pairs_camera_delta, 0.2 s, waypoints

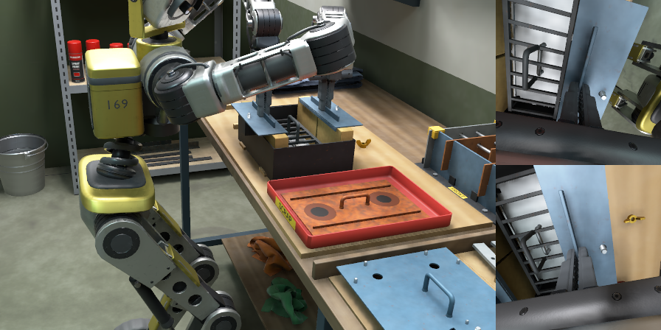R 189 -147 1412, -2 90 43, 95 -11 28, 4. L 37 -129 1366, -2 90 43, -95 11 -28, 4. Base. Camera 601, 2 -90 -43

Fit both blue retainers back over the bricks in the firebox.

R: position x=-1 y=+1 z=+0 rotation rx=-0.3 ry=+0.0 rz=+0.0 grip=-4 | L: position x=-1 y=+0 z=+0 rotation rx=+0.0 ry=+0.0 rz=+0.1 grip=-4 | base forward=+0 left=+0 turn_left=+0.0
